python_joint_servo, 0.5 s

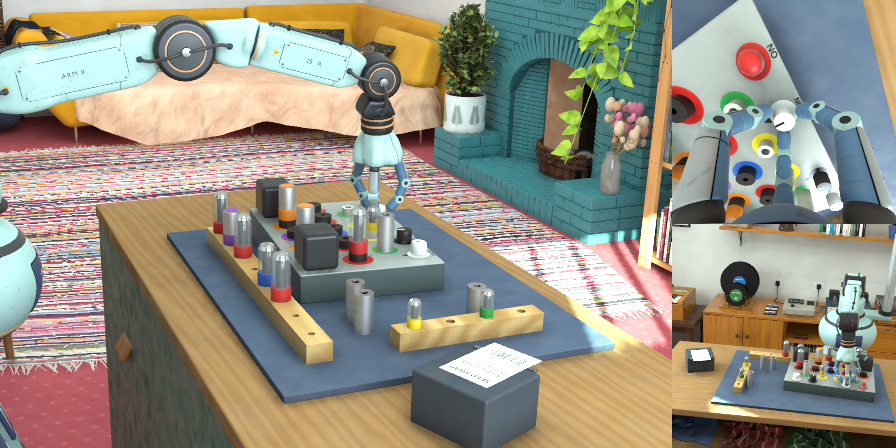R joints 7 66 35 6 70 55, 713 -60 85, 8 8 -99, 46 -89 -4, 32, tips 0 -25 146, 21 11 146, -20 11 147. Torso joints 311. Base. Camera -61 -1744 646, 36 88 -31, 93 -37 1
arm.servo_j([0.114, 1.157, 0.603, 0.106, 1.226, 0.953])
arm.gripper.move(0.032)
arm.move_thumb(0.000, -0.025, 0.146)
arm.move_index(0.021, 0.011, 0.146)
arm.move_middle(-0.020, 0.011, 0.147)
torso.move(0.311)
base.move(0.000, 0.000, 0.000)

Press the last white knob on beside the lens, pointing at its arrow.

arm.servo_j([0.114, 1.151, 0.602, 0.105, 1.232, 0.954])
arm.gripper.move(0.037)
arm.move_thumb(0.000, -0.027, 0.146)
arm.move_index(0.023, 0.013, 0.146)
arm.move_middle(-0.023, 0.013, 0.147)
